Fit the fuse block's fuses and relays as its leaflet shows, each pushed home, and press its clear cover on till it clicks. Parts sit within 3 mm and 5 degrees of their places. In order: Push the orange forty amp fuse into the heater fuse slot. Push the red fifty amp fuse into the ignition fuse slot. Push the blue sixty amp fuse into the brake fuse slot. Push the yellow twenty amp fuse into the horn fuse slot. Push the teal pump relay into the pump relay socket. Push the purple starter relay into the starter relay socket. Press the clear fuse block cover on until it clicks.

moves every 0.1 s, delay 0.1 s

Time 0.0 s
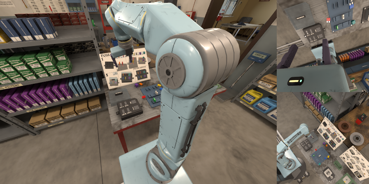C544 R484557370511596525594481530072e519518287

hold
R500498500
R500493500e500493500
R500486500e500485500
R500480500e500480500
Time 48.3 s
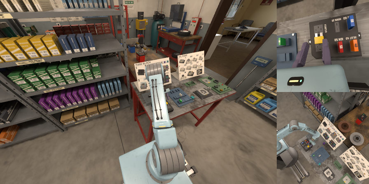C544 R554656383532561428408500460038e519570363

hold
hold
hold
R500505497499499500500
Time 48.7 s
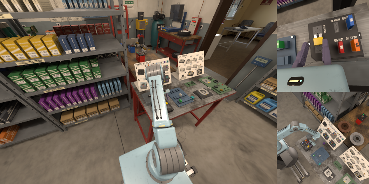C544 R554657383530559425407500462038e519572364

R501509494
R501510494499499500500
R501508496
R501506498
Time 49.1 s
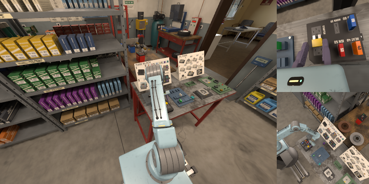C544 R554660381531558425408500461038e519573364

R501505498
hold
R500502499
R500501500500500500462
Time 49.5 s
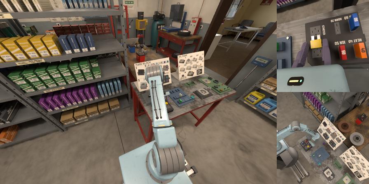C544 R555662380532558425408500461038e519574365

hold
hold
hold
hold
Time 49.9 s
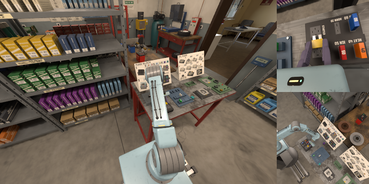C544 R555662380532558425408500461028e519574365

hold
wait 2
R500493500501499501500
R500486499503496502500
R501483498509490505500
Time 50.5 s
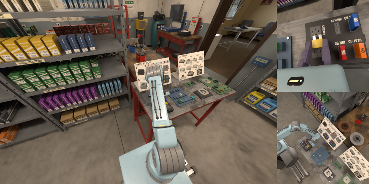C544 R555661380532558425408500461028e519573364

R501485497514484508500
R501488496517481510500
R500492496518478513500
R499496496518477515500
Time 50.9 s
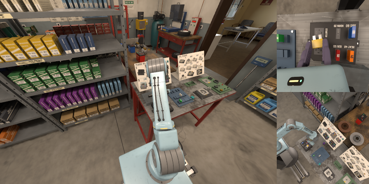C544 R555655379538574445419499442028e519557354

R499497496517477517500
R498498496515476520500
R498498495513476521500
R498498495511479520500
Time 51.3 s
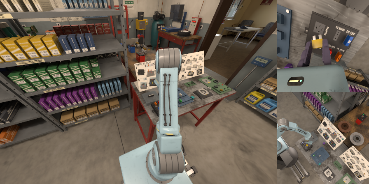C544 R554654377529593479444498417028e528541340

R497499495509481519500
R497500495507482518500
R498500495505482518500
R498500494503482518500
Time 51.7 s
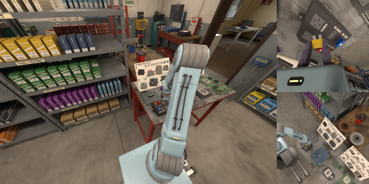C544 R553653374505600498472499404028e544535329

R497500494502482519500
R497500493501482520500
R497501492499480522500
R497502491497479523500
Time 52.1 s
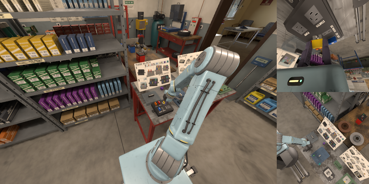C544 R552653372482598500497499400028e564537323

R497502490496479523500
R498503490495481521500
R499505493495486515500
R500508496496491509500
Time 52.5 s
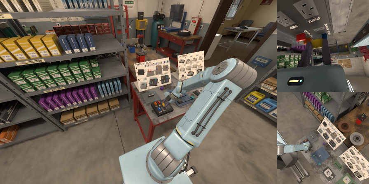C544 R550654367451586484531500405028e583548322

R500506498498496504500
hold
hold
R500501500
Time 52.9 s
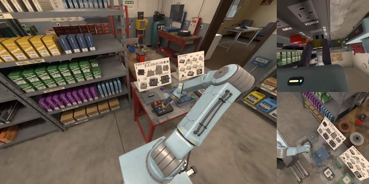C544 R550656366446581477539499408028e588553324

R500504500500501501500
R500508500
R500510500500501501500
R500510500
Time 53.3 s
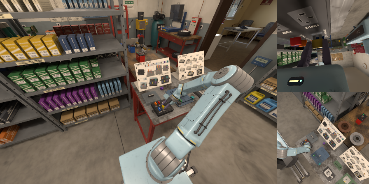C544 R550658366445580477538500407028e589555325

R500510500
R500510500
R500508500500500499500
R500507500
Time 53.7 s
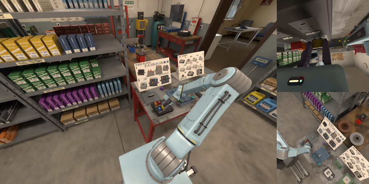C544 R550661366444580478537500407028e590558326

R500506500
R500506500
R500508500
hold
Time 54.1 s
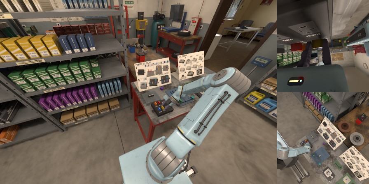C544 R550662366444580478537500407028e591558327

hold
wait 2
R500500500500500499500
R500499500500500499512
R501499498
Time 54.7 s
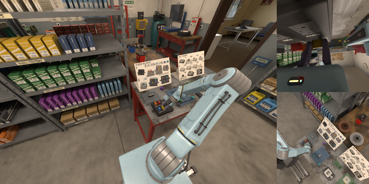C544 R550662366444580478537500407028e591558326

R501499497500500499500
R501499497
R501499498
hold
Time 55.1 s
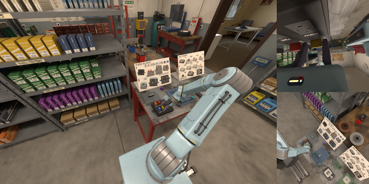C544 R550661365445580478537500407040e591557325

hold
hold
R502492501
R507484503500499498500
R520480508503498493500
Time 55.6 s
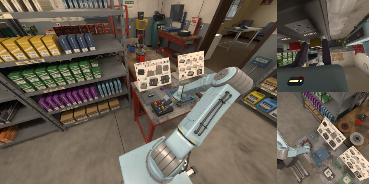C544 R551660365445580478537500407040e590556324

R534479514505498487500
R546483519507497481500
R554489523510495477497
R557494524511495476500
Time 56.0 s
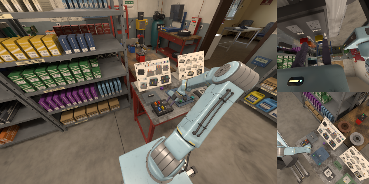C544 R564652371461590482540500408040e584548321

R558497525512495476500
R557499526512495475500
R557500526513494475500
R557501526514494476500
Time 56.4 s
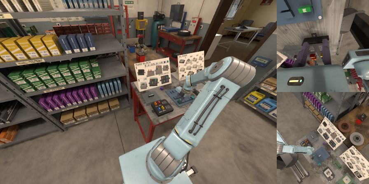C544 R589650382496600497547499412037e578545323

R556503526514495477500
R555506526514495477500
R550507524513495478500
R543508521512496482500
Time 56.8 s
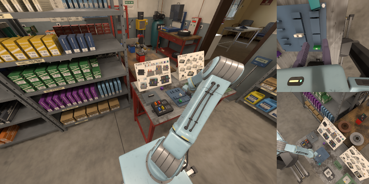C544 R614651393530594518553500415037e575547328

R534510518510496486500
R522512511506497491500
R509511506503499496500
R504508502
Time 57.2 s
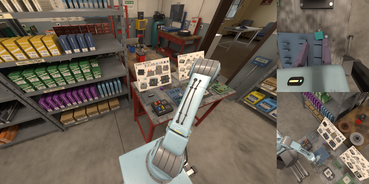C544 R629655400547582532557500418037e568554341

hold
R500501500
hold
R500501500
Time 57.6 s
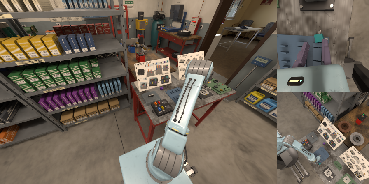C544 R630657401548581533557500418037e566556344

R502507501
R503514502
R504518503
R503518503
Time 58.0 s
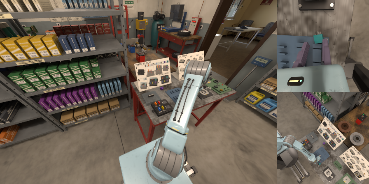C544 R630660401548581533557500418037e566558346

R504515502
R503513502
R503510501
R502507501
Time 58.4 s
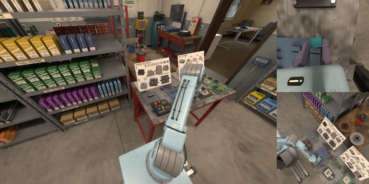C544 R632666402548581533557500418037e565564351

R501505501
hold
hold
R500500500501500500463
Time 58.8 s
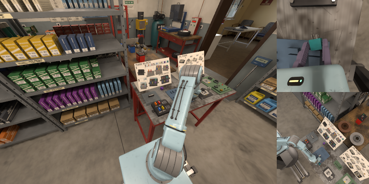C544 R633669402548581533557500418037e565566353

hold
hold
hold
hold
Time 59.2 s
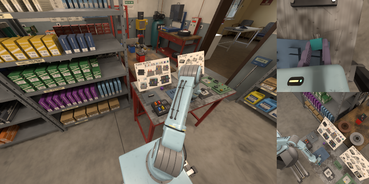C544 R632669403548581534557500418027e564567354

hold
R500492500
R500484500499501500500
R498479498498502501500
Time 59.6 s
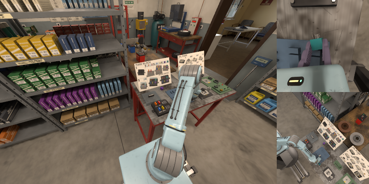C544 R632668402548581534557500418027e564565352

R497478498498502504500
R493477497496504507500
R490477495494507511500
R482480494492511515500
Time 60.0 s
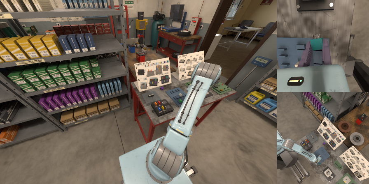C544 R631659402545585529554500416027e575557340

R475482492490515519500
R467485490491519522500
R460487489493524523500
R455489488495528521500
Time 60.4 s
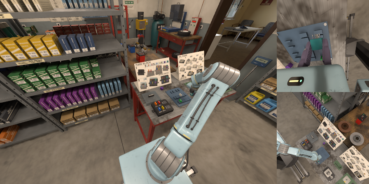C544 R621651398525596510535500406027e582554331

R453493489498529515500
R451496489499531511500
R453498488500531507500
R455500489501531504500
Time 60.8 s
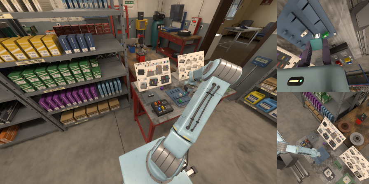C544 R600647393503600500491500400027e577549329

R454502490501531504500
R453503490503531506500
R453504490506531509500
R455505491509529511500
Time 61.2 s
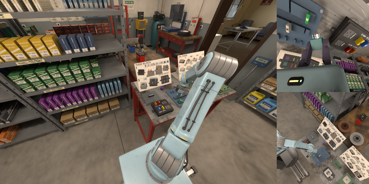C544 R580647388496600503447500415027e567542327

R459506495513526514500
R463507497518523515500
R471507497520519514500
R477506498520515512500
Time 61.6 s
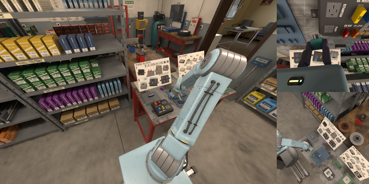C544 R562650386482595526418500443027e567538321

R483507500518512510500
R488507500514508507500
R494508501509504504500
R497508501505502502500
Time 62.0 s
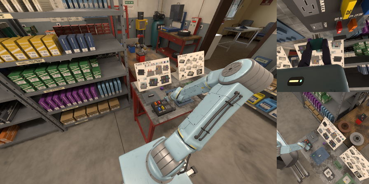C544 R554653385477582552409500460027e585545314

hold
hold
hold
R500500500
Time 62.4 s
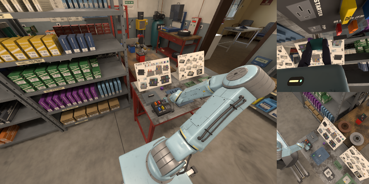C544 R554655385476580556408500461027e590549313

R500501500504500501500
R500502501511500504500
R502503501516501507500e549544481
R502503501517501508500
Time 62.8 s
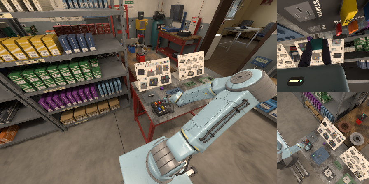C544 R554655385475575561408501461027e597554311

R500501501515501507500
hold
R500500500502500501500
hold
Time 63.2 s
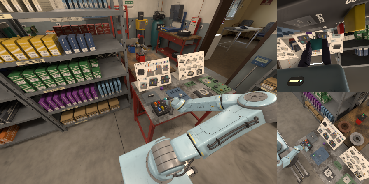C544 R554656386470559575407500463027e612571304

hold
hold
R500501500
R500505500
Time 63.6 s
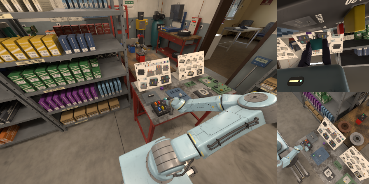C544 R554656386469559575407500462027e613571304

R500509501
R500510501
R500509500
R500509500
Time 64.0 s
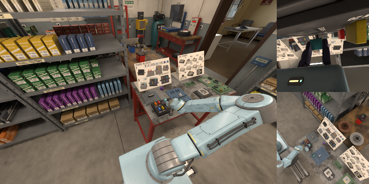C544 R554659386469559575407499462027e614574305

R501509501
R501508501
R501508501
R500507501
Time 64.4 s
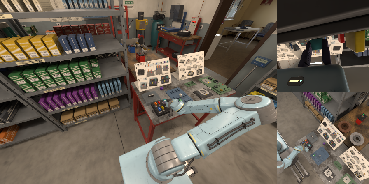C544 R554661386469558575407500462027e615577306

R500507501
hold
R501508501
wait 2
R500500501499500500500
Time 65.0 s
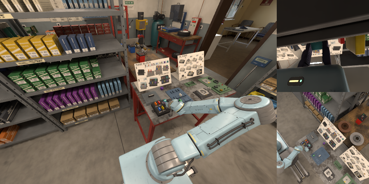C544 R554662386469558576407501462027e615578307

R500500501498500500512
R499499501
R498499500
R497499499
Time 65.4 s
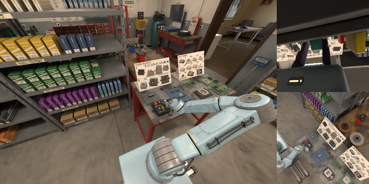C544 R553661386469559575407500462039e614576307

hold
R499500499
hold
hold
hold
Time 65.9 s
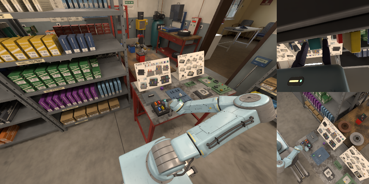C544 R553661385469559575407500462039e614576307

R500492500
R500482501499501500500
R501472502496505499500e479462496
R501466504493509498500e464445499
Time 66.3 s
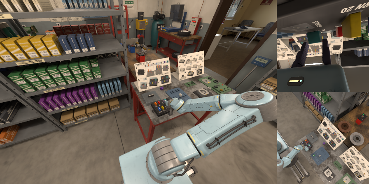C544 R553656386471560574407500464039e612572306

R502470505489513497500e447436507
R503479506485516496500e433438514
R504484508485517497497e427446517
R502488507488516498500e435460515
